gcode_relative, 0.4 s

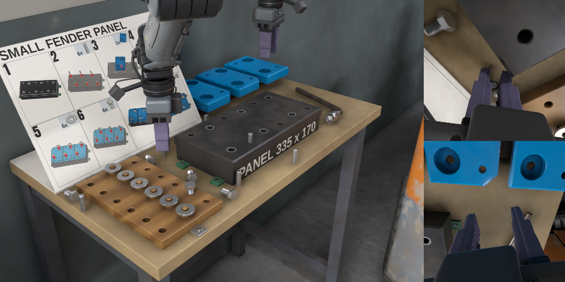R 289 -321 112, 0 0 -100, 26 -97 0, 40. L 254 111 15, 0 0 -100, -71 70 0, 12. Base. Camera -434 688 511, 60 -64 -48, -74 -68 -1

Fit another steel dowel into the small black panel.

T2 G91 G1 X0.0 Y0.0 Z0.0 A0.0 B0.0 C0.0 S6.2
